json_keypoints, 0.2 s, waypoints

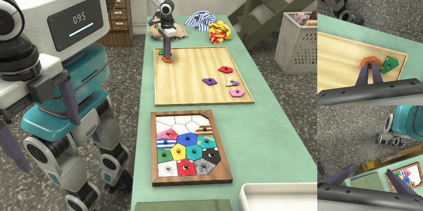R 300 -300 310, 0 0 -100, 0 100 0, 128. L 135 589 34, 0 0 -100, -78 63 0, 13. Base. Camera 662 -503 687, -36 68 -64, 89 46 -2
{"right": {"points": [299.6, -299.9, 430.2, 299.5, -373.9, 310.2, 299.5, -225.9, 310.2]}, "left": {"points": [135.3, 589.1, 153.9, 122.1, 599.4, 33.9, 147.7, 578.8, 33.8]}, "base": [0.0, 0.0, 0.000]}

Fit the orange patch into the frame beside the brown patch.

{"right": {"points": [300.2, -299.9, 429.9, 300.1, -373.9, 309.9, 300.2, -225.9, 309.9]}, "left": {"points": [137.1, 586.6, 174.4, 129.1, 592.7, 54.4, 144.5, 580.0, 54.4]}, "base": [0.1, 0.4, 0.000]}
